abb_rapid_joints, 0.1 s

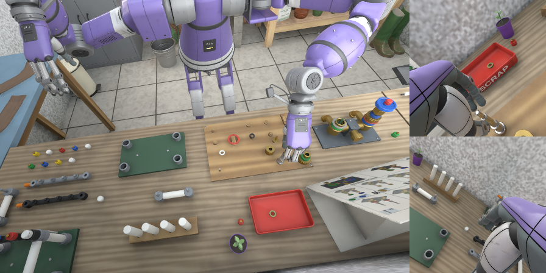R joints 3 70 77 124 91 -110 15, 295 -437 316, 0 0 -100, 100 0 0, 96, tips 15 -12 123, 21 106 124, 4 106 125, -13 107 122. L joints 125 52 -117 114 50 -51 70, 533 167 86, 2 0 -100, -98 18 -2, 22, tips 15 -28 124, 24 -65 125, 6 -66 125, -10 -40 63. Torso joints 442. Base. Camera 791 -78 663, -53 -1 -85, 14 99 -9
T_ROB_R: MoveAbsJ [3.4,69.5,77.4,124.1,91.1,-110.4,15.2], vmax, fine, tool0;
T_ROB_R: g_MoveTo 96.0;
T_ROB_R: Set_thumb [14.9,-12.0,123.1];
T_ROB_R: Set_index [21.1,105.6,124.2];
T_ROB_R: Set_middle [3.9,106.3,125.3];
T_ROB_R: Set_ring [-12.6,106.7,121.6];
T_ROB_L: MoveAbsJ [125.3,52.4,-116.7,114.5,50.2,-50.7,69.8], vmax, fine, tool0;
T_ROB_L: g_MoveTo 22.2;
T_ROB_L: Set_thumb [15.0,-28.3,124.1];
T_ROB_L: Set_index [23.8,-65.0,124.8];
T_ROB_L: Set_middle [6.0,-66.1,125.1];
T_ROB_L: Set_ring [-10.0,-40.1,63.3];
Set_torso [442.2];
Set_base [0.0,0.0,0.0];

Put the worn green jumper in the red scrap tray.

T_ROB_R: MoveAbsJ [3.5,69.7,77.6,124.0,91.2,-110.5,15.3], vmax, fine, tool0;
T_ROB_L: MoveAbsJ [125.8,52.4,-116.7,114.6,50.8,-51.0,69.6], vmax, fine, tool0;
T_ROB_L: g_MoveTo 22.4;
T_ROB_L: Set_thumb [15.1,-27.9,124.1];
T_ROB_L: Set_index [23.8,-65.4,124.8];
T_ROB_L: Set_middle [6.0,-65.7,125.0];
T_ROB_L: Set_ring [-10.0,-40.2,65.6];
Set_base [0.0,0.2,0.0];
